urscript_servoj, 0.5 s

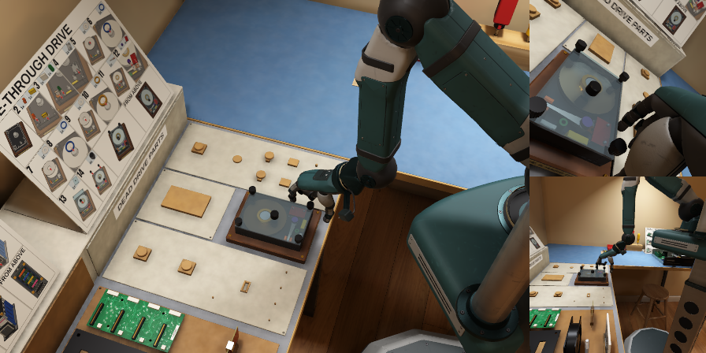R joints -39 51 135 -45 1, 371 270 44, 2 4 -100, 79 61 4, 48, tips 16 4 125, 15 91 125, 7 44 74. Torso joints 740. Base. Camera -340 606 1145, 59 -19 -79, -31 -95 0
servoj([-0.6758, 0.8931, 2.3514, -0.7917, 0.0234])
rq_move(128)
set_thumb([0.016, 0.004, 0.125])
set_index([0.015, 0.091, 0.125])
set_middle([0.007, 0.044, 0.074])
set_torso([0.740])
set_base([0.000, 0.000, 0.0000])

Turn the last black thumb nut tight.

servoj([-0.6956, 0.7214, 2.3128, -0.4049, -0.2471])
rq_move(126)
set_thumb([0.015, 0.003, 0.124])
set_middle([0.007, 0.044, 0.073])
set_base([0.000, 0.000, 0.0001])
